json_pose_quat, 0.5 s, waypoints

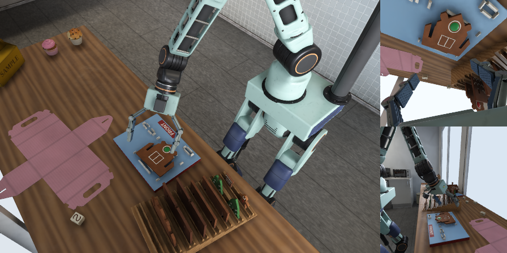R 495 -135 944, 54 23 -81, -63 75 -20, 127. Base. Camera 727 341 1690, -40 -48 -78, -77 63 0
{"arm": {"position": [0.495, -0.135, 0.944], "rotation": [0.307, -0.351, 0.885, 0.009], "gripper": 0.127}, "base": [0.000, 0.000, 0.000]}

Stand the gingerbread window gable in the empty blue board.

{"arm": {"position": [0.480, -0.134, 0.902], "rotation": [0.459, -0.081, 0.884, 0.014], "gripper": 0.138}}
